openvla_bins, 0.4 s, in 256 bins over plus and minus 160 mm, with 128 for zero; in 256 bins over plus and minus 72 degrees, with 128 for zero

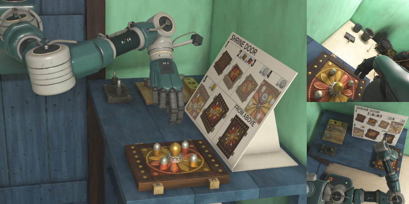R 45 32 1288, -3 93 37, 23 36 -90, 51, tips 15 14 124, 24 80 125, 6 79 125, -10 41 64, -22 39 56. Base. Camera 653, 3 -93 -37

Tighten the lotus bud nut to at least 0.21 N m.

118 106 124 128 119 124 135 128 128 128 128 128 128 128 128 128 128 128 128 128 127 129 128 128 128
